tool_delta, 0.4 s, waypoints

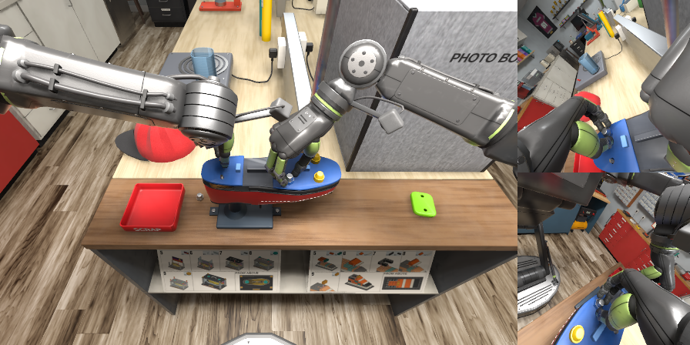R 61 386 315, -4 100 -2, -91 -4 -40, 13, tips 12 33 124, 23 63 125, 5 58 124, -10 43 56, -22 42 51. L -74 387 367, -1 100 2, 24 3 -97, 14, tips 15 -31 125, 24 -60 125, 5 -60 125, -10 -43 56, -22 -42 51. Base. Head 0 50. Camera 1393, 0 77 64, 100 0 0

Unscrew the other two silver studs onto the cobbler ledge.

R503499497501497580512t502494500i501504500m501509501r500497508l500499504 L499502496499503580511t500504500i500494500m501493500r500503508l501503506 B500500500
